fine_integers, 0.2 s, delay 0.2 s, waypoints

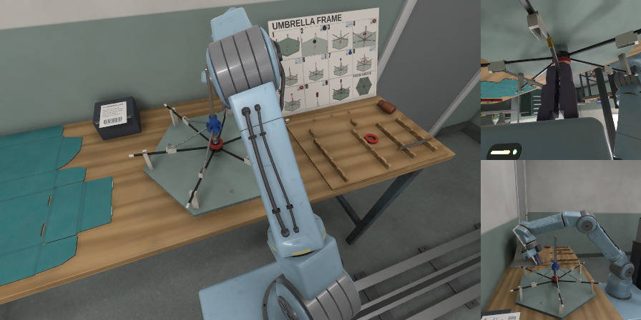R 571 8 864, -38 23 -90, -52 -85 1, 3. Base. Camera 14 159 1267, 63 -22 -75, -33 -95 0
57129,768,86389,-28379,7974,6697,268,0,0,0

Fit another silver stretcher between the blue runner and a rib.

57513,2061,85696,-28361,7706,6800,0,4,-26,0
